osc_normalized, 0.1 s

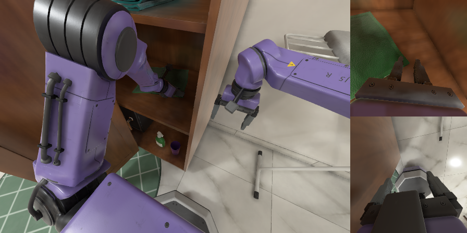R 457 0 672, 0 0 -100, 0 -100 0, 94. L 600 263 598, 71 -34 -62, -43 -90 0, 30. Camera 119 36 1019, 57 30 -76, 47 -88 0

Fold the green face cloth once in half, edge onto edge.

[0.000, 0.000, 0.000, 0.000, 0.000, 0.000, -1.00, 0.024, -0.006, -0.041, 0.000, 0.000, 0.000, 0.35]
